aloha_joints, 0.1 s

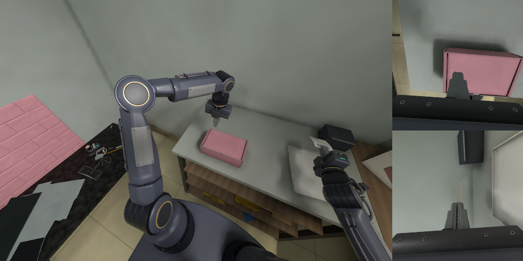R joints 78 88 101 121 -155 50 141, 576 -332 133, 99 -1 -15, -15 0 -99, 0. L joints 6 34 35 80 -37 83 34, 504 145 149, -1 0 -100, 0 -100 0, 0. Torso joints 386. Base. Camera 44 33 618, 60 29 -75, 43 -90 0
[0.110, 0.589, 0.603, 1.403, -0.642, 1.445, 0.589, 0.00, 1.361, 1.541, 1.757, 2.113, -2.707, 0.869, 2.468, 0.00, 0.386, 0.000, 0.000, 0.000]

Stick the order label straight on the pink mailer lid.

[0.110, 0.589, 0.604, 1.403, -0.641, 1.445, 0.589, 0.00, 1.279, 1.569, 1.738, 2.252, -2.788, 1.077, 2.555, 0.04, 0.386, 0.000, 0.000, 0.000]
